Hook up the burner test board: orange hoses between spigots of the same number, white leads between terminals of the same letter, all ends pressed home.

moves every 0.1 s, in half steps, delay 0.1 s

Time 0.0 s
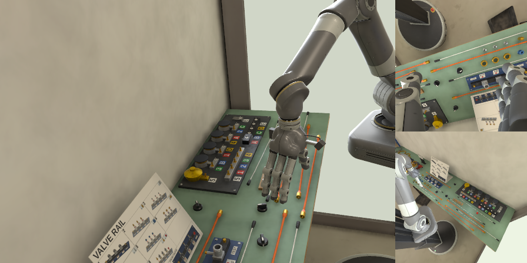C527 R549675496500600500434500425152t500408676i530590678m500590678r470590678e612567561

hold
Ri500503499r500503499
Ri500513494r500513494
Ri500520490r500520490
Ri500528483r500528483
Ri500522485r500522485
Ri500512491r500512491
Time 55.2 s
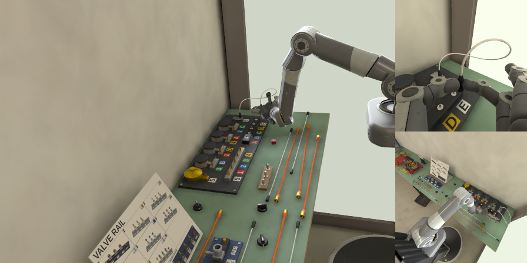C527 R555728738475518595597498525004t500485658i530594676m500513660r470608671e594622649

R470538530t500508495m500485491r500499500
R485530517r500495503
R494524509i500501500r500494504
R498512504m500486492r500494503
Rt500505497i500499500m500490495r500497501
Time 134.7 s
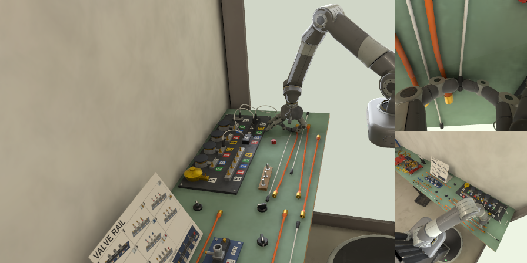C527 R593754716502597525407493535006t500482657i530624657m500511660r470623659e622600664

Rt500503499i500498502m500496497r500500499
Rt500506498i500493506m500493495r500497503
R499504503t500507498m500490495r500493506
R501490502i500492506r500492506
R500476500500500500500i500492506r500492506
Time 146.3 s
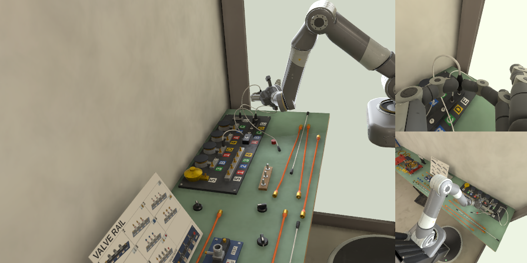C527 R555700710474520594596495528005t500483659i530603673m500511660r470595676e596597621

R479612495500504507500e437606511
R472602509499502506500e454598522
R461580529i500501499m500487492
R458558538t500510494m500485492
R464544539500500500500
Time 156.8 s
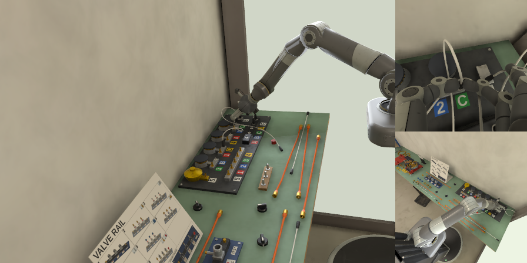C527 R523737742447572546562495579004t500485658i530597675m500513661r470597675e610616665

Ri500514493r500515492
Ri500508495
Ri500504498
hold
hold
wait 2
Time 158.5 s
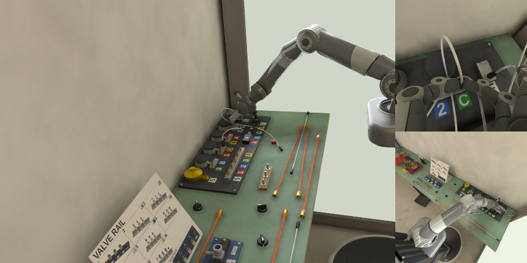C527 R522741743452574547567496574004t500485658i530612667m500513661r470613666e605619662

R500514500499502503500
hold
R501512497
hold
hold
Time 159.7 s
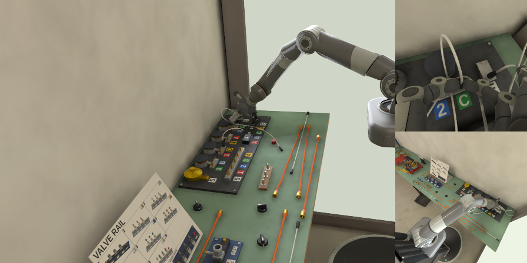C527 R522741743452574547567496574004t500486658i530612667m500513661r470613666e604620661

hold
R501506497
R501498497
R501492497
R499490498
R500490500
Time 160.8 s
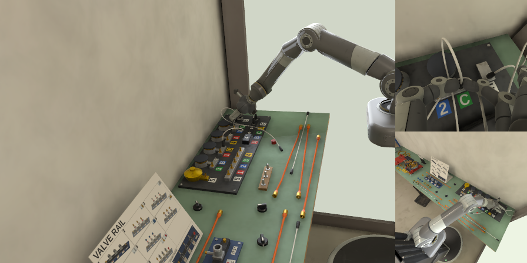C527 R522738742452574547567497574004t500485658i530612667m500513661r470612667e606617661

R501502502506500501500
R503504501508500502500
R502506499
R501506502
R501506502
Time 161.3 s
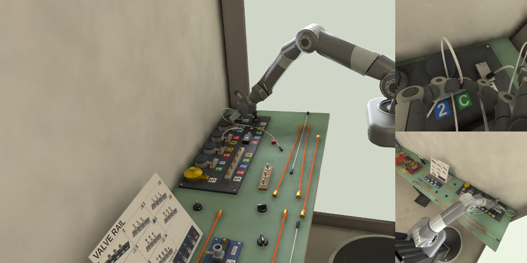C527 R522739743451572550567495574004t500485658i530612667m500513661r470612667e604618660

R500508500
R499510498
R500510500
R500512500
R500516500
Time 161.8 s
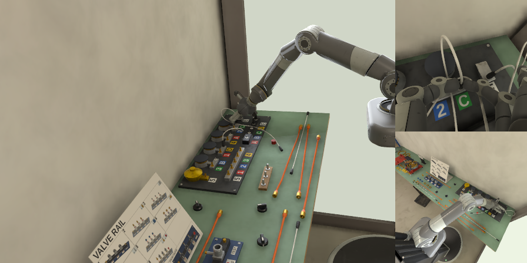C527 R522741743452572550567494574004t500486658i530612667m500513661r470613666e603619660

hold
hold
R500506500
R501498502
R501492502
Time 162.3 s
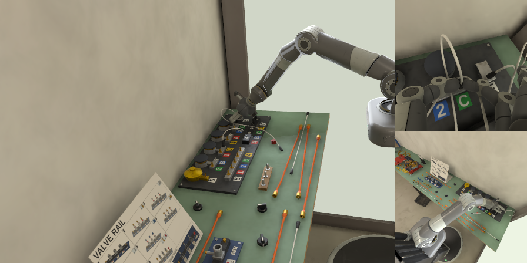C527 R522741743452572550567494574004t500485658i530612667m500513661r470613666e603619659

R501490502
R500492500
R500492500
hold
R500496500
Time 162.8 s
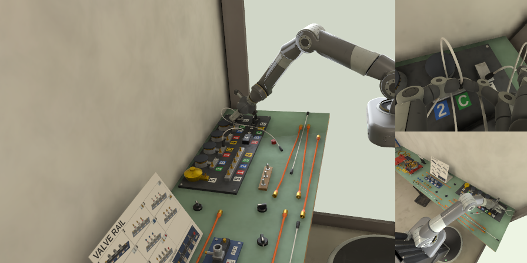C527 R522738743451572550567495574004t500485658i530612667m500513661r470612667e604617660

hold
hold
R502502499500486500500
R501504497500474500500
R504502502500470500500
R502500499500468500500
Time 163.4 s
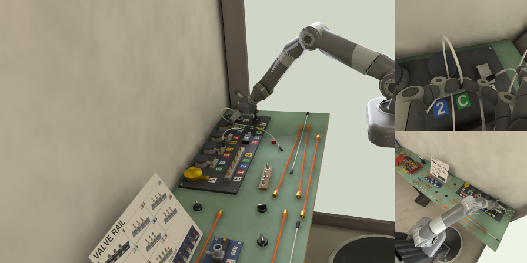C527 R522739742446572543558495581004t500485658i530612667m500513661r470612667e614618670

R499500498498468501500
R500500500499470503500
R501500504499482503500
R499504503
R498508497
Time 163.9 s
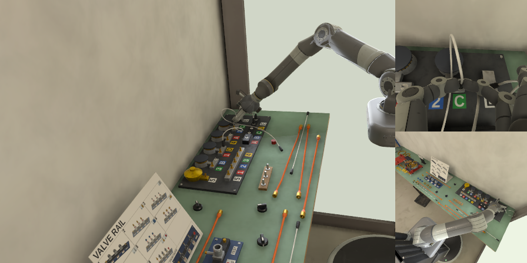C527 R522739742437572530538494592004t500485658i530612667m500513661r470612667e630625683

R499508498
R501506502
R500508500
R499512498
R501514497
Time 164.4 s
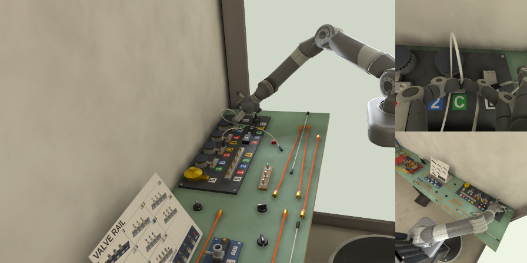C527 R522741742437571530538495592004t500486658i530612667m500513661r470612667e630627684

R502514499
hold
hold
hold
R499506498
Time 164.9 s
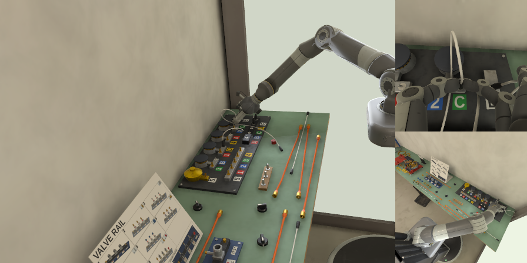C527 R522741742437571530538495592004t500486658i530612667m500513661r470612667e630627684

R500504500498498501500
R500510500
R500516500
R499520498
R499526498500500500500
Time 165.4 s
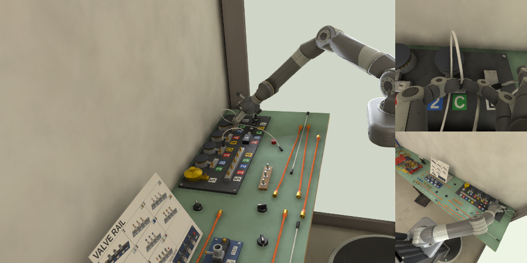C527 R522742742436571530537495593004t500486658i530612667m500513661r470612667e631628685

R500530500
R502534499
R499534498
R499538498
R499544498
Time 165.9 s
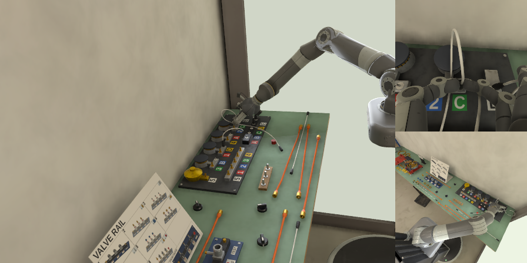C527 R522743742435570530538495593004t500486657i530612667m500513661r470612667e631630685

R502548499
R502548499
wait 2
R502534499
R499520498
R499508498
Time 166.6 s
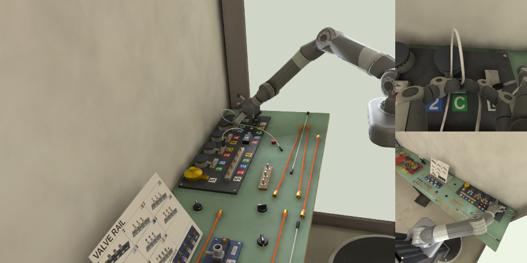C527 R522743742436570530538495593004t500486657i530612667m500513661r470612667e631630685

R499498498
R499496498
hold
hold
R499500498t500492501i500515488m500496495r500513490
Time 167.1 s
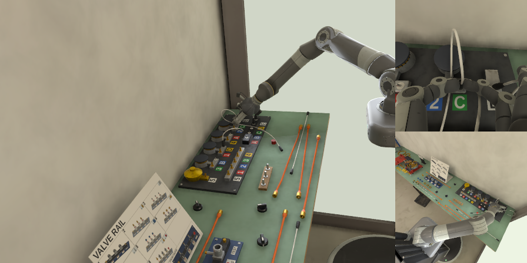C527 R522743742436571529537496593004t500486658i530612667m500513661r470612667e631629685

R499502498t500482501i500517485m500518498
Rt500472501i500512490m500526498
R501502497t500477501i500502498m500529499
R508492497t500490501m500511501
R520480494t500500501m500499501
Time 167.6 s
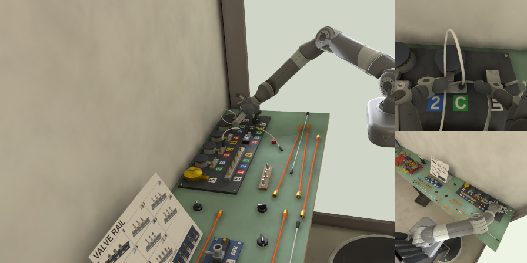C527 R522743742436571529537495593054t500461659i530625656m500539659r470625657e631628685

R531466486t500504499
R544458480499502498500
R561454473497506495500m500498500
R575452464492510491500
R580458458486522483500m500499500
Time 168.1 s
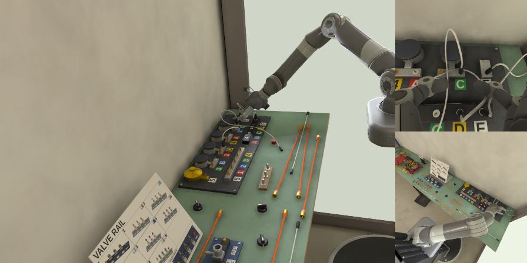C527 R537731735440574530542497591045t500465658i530625657m500533660r470625657e638609680

R582466457479532476500
R574474452476534472500m500499500
R570480450478536471500e456438414
R561486444478536471500e456454421
R551490436475536471500
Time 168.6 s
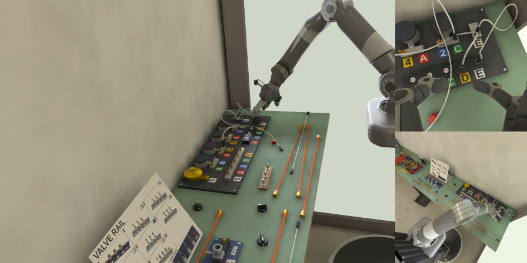C527 R558725722468590529568501573044t500465658i530625657m500532660r470625657e628588658

R541494429474536472500
R535498423472534473500
R521500418469532475500
R507502415468532478500
R499506416468532478500
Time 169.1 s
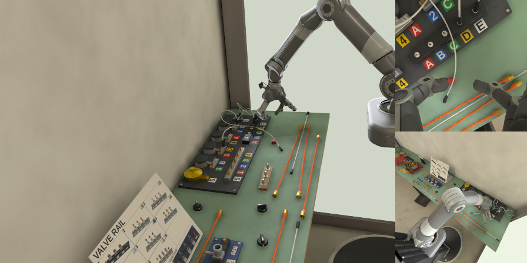C527 R567724700496600508588500547044t500465658i530625657m500532660r470625657e621585647

R496512416467530479500
R500522422469528483500
R505530433474524484500
R507532449481516486500e482528517
R506526462487512492500
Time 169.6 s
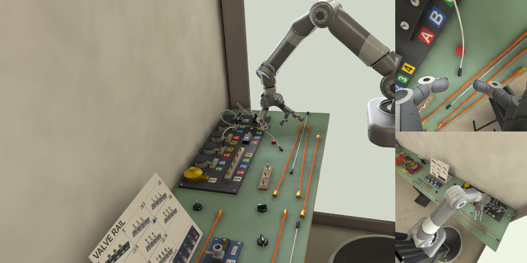C527 R568730680511598483597494525044t500465658i530625657m500532660r470625657e614591648

R504514481492506496500
hold
R500502500
hold
hold
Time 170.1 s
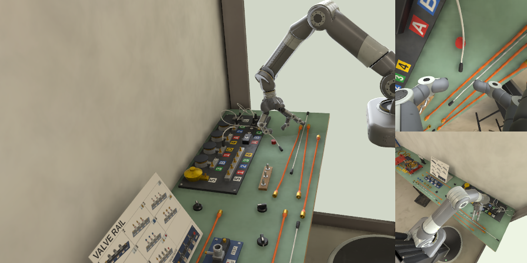C527 R568732677512597480597493523044t500465658i530625657m500532660r470625657e613593649

hold
R504528492500502500500t500507500m500495500
R508558487501502497500
R509572484m500495500
R507570486501502497500t500504500m500495500
R510560486m500495500
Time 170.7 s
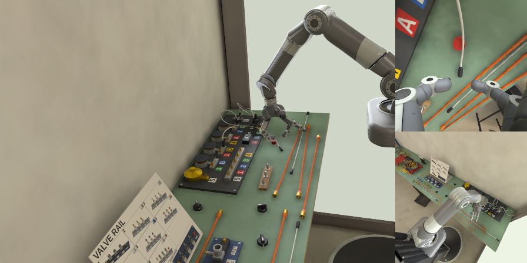C527 R570745675514597479597491522033t500471658i530625657m500527660r470625657e608601651

R508548490t500502500m500495500
R505532494t500503500m500495500
R502518496t500503500m500495500
R501508497t500504500m500495500
Rt500504499m500495500
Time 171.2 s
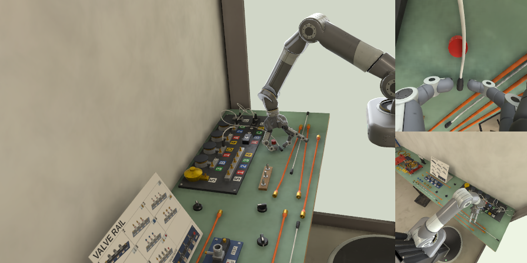C527 R571754673514597479597490521022t500475658i530625657m500520660r470625657e605606653

Rt500504500m500495500
Rt500504500m500495500
Rt500504500m500495500
Rt500504500m500495500
Rt500504500m500495500
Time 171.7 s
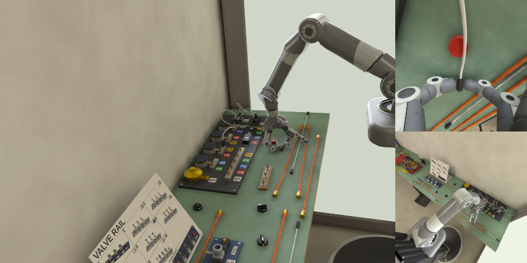C527 R571754673514597480597491521009t500480658i530625657m500513660r470625657e605606653

Rt500500499m500499500
Rt500501498i500497502m500496497r500498501
Rt500504497i500493506m500493495r500494505
R500498500t500506497i500493506m500490494r500493506
R500488500t500507496i500492506m500488493r500492506
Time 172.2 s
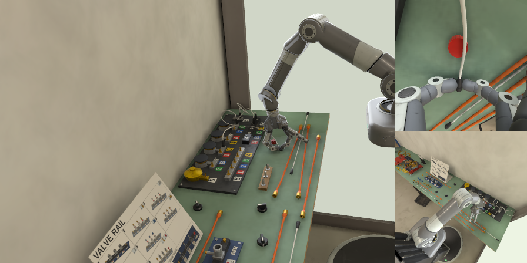C527 R571755673514597480597491521006t500481657i530621660m500511659r470621660e605605652

R500476500i500492506r500492506
R500460500501500502500t500509496i500492506m500487493r500492506
R502446499502500503500i500492505r500492505e524458486
R503428501505500507500i500492505r500492505e535442481
R501412502507500510500i500492505r500492505e546428471
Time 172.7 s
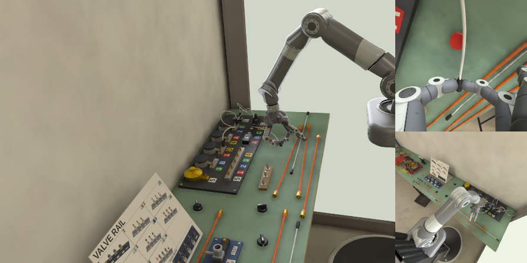C527 R571744673512598481597492521005t500482657i530609669m500510659r470609669e611595649

R498398501510500515500t500505498i500492505m500490495r500492505e559416462
R499388503512500518500i500492504m500492496r500492505e572412453
R499382506515500521500t500503499i500493503m500494497r500494503
R500382510515500521500t500504498i500495502m500492496r500497501
R500390529516500523500t500505498i500497502m500491495
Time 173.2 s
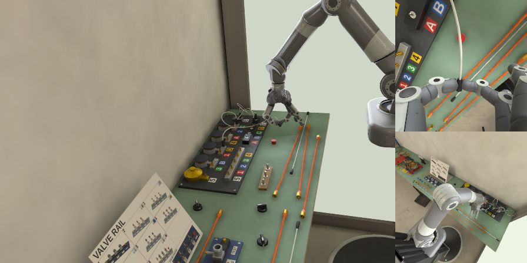C527 R571714674494600493598507521005t500482658i530597675m500511660r470598675e631572635

R500400553516498523500t500506497i500498501m500489494r500498500
R503414575517496522500t500507497r500497501
R503426590519496524500m500488493
R502432595520496523500t500508496m500487492
R502432595522496521500
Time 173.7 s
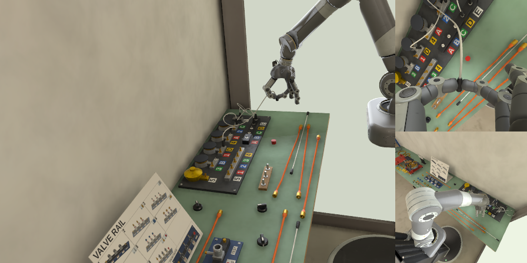C527 R571689693472595510593525526005t500482657i530594676m500510660r470595676e647564630

R502432595524496518500
R500432597526494516500
R500434597526496514500
R503434597527498511500
R501434594527498508500e516502516
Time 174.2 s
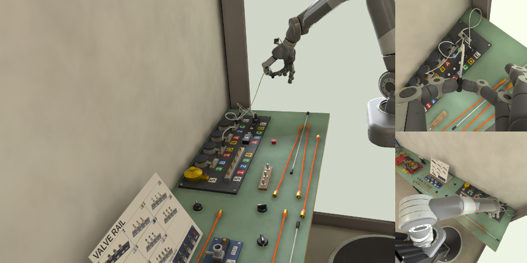C527 R571669721457585529587531537005t500482657i530594676m500510660r470595676e653563631

R499440590529500507500
R492474573531502506500
R483514543528502502500
R480542506524504500500
R481556476522506500500
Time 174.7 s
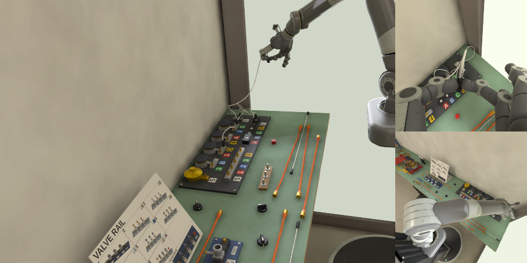C527 R569662740454573550586524545005t500482657i530594676m500510660r470595676e651564635

R484560465519506499500
R484562462516504499500
R482564464516506499500e440514480
R485564464517508500500
R485566464518508498500
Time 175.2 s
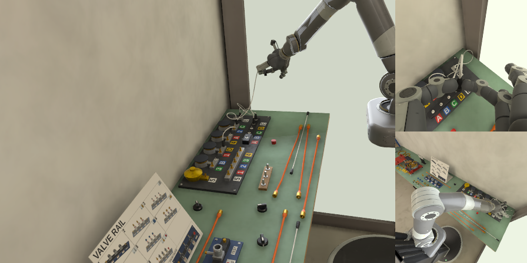C527 R564679731457564564589516544005t500482657i530595676m500510660r470595676e637567630

R480582456522510497500
R474598445527512496500
R472604441527514496500
R473604443525514498500
R472606449523514499500
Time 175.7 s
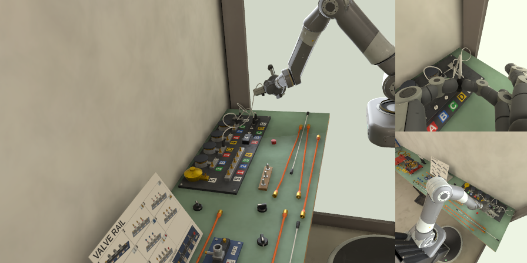C527 R558703719466549580593505537005t500482657i530595676m500510660r470595676e608585626

R465604456522514500500
R458594480519512499500
R449578510514512500500
R453562530510508500500
R462548533
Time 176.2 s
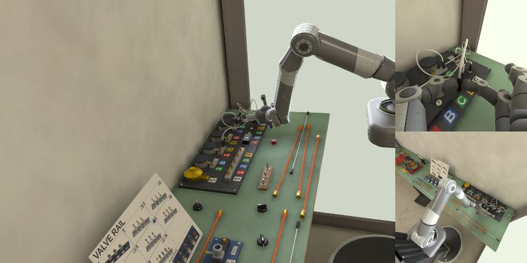C527 R547727714476534591597499526005t500482657i530595676m500510660r470595676e585615621

R476536526
R490530514
R497520507
hold
hold
